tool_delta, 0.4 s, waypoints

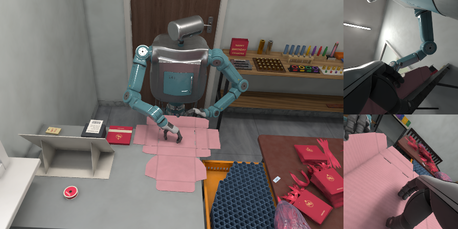R 62 1243 1244, 0 100 -1, 98 0 -20, 58, tips 16 10 125, 21 82 126, 3 84 125. L 156 1252 1440, -76 46 -45, 40 89 24, 44, tips 15 -16 124, 21 -77 125, 4 -74 125. Base. Camera 2041, 3 64 77, 100 -5 0

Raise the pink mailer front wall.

R501498514501501500498t499503500i500504500m501500500 L461458499455500500502t500499500i500500500m499494501 B500500500
